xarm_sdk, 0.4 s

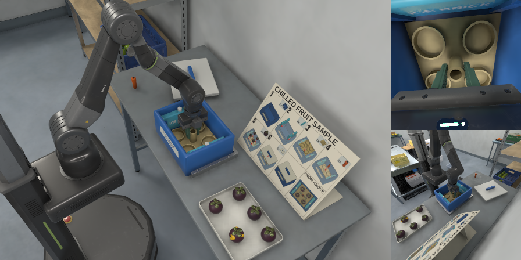R 488 -138 57, 0 0 -100, 99 -13 0, 32. Base. Camera -70 -905 1130, 40 54 -74, 80 -60 0
arm.set_servo_cartesian([488.3, -138.0, 57.3, -179.8, 0.0, 82.8])
arm.set_gripper_position(244)
base.move(0.0, 0.0, 0.0)

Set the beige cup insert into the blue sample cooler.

arm.set_servo_cartesian([488.6, -137.5, 57.7, -179.8, 0.1, 82.8])
arm.set_gripper_position(368)
base.move(0.0, -0.1, 0.0)
